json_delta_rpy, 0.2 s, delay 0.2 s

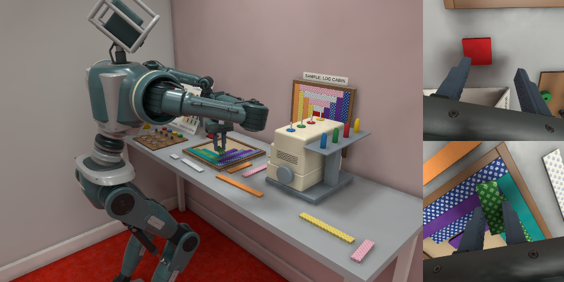R 347 -170 81, 0 -1 -100, -94 34 0, 24. L 506 116 86, 0 -1 -100, -97 25 0, 59. Base. Camera -463 -1154 610, 57 73 -36, 78 -62 -3

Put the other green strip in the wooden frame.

{"right": {"position": {"x": 16.9, "y": 38.6, "z": -5.3}, "rotation": {"roll": -0.5, "pitch": -0.3, "yaw": 6.5}, "grip": 0.00}, "left": {"position": {"x": 9.8, "y": -16.1, "z": -1.1}, "rotation": {"roll": 0.1, "pitch": 0.3, "yaw": 4.6}}}
